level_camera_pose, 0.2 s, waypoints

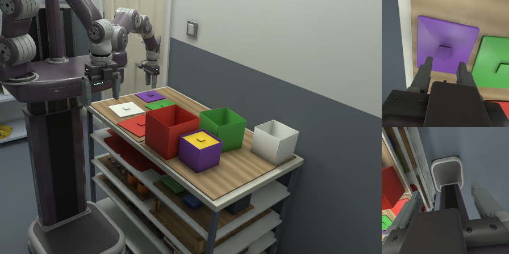R -254 480 1078, 0 100 0, -75 0 -66, 94. L -168 750 1941, 0 100 -1, 65 -1 -76, 48. Base. Camera 1619, 4 46 89, 100 -9 0
R436620519500600500425500434094 L458688735500600499565499424048 B500500500

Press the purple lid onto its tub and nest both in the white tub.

R437620519 L458688736500600500565500424048
